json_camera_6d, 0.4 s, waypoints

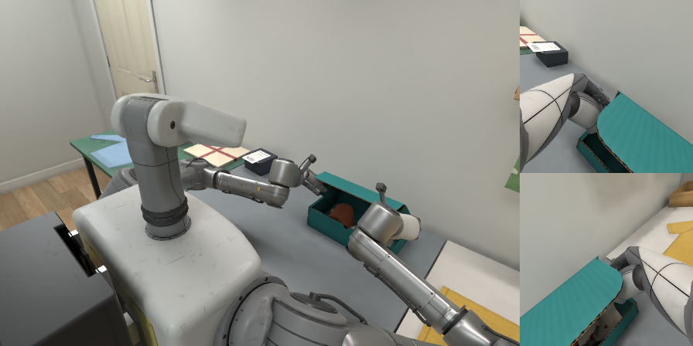R 397 147 895, 3 15 99, 98 19 -6, 8, tips 18 46 133, 25 77 137, 6 64 135, -11 60 131. L 222 54 1049, 77 54 35, 13 40 -91, 9, tips 17 -41 133, 24 -70 137, 6 -63 137, -11 -55 132. Base. Camera 724, 1 -86 -51
{"right": {"position": [0.397, 0.147, 0.895], "rotation": [0.199, -0.970, 0.138, 0.980, 0.193, -0.057], "gripper": 0.008, "thumb": [0.018, 0.046, 0.133], "index": [0.025, 0.077, 0.137], "middle": [0.006, 0.064, 0.135], "ring": [-0.011, 0.060, 0.131]}, "left": {"position": [0.222, 0.054, 1.049], "rotation": [0.630, -0.740, -0.237, 0.128, 0.400, -0.907], "gripper": 0.009, "thumb": [0.017, -0.041, 0.133], "index": [0.024, -0.070, 0.137], "middle": [0.006, -0.063, 0.137], "ring": [-0.011, -0.055, 0.132]}, "base": [0.000, 0.000, 0.000]}

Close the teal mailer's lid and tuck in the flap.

{"right": {"position": [0.399, 0.148, 0.892], "rotation": [0.162, -0.975, 0.153, 0.987, 0.159, -0.027], "gripper": 0.000, "thumb": [0.019, 0.062, 0.126], "index": [0.023, 0.056, 0.132], "middle": [0.007, 0.059, 0.133], "ring": [-0.011, 0.060, 0.131]}, "left": {"position": [0.221, 0.054, 1.050], "rotation": [0.630, -0.737, -0.243, 0.105, 0.391, -0.914], "gripper": 0.000, "thumb": [0.017, -0.040, 0.133], "index": [0.024, -0.071, 0.137], "middle": [0.007, -0.064, 0.137], "ring": [-0.011, -0.056, 0.132]}, "base": [0.000, 0.000, 0.000]}
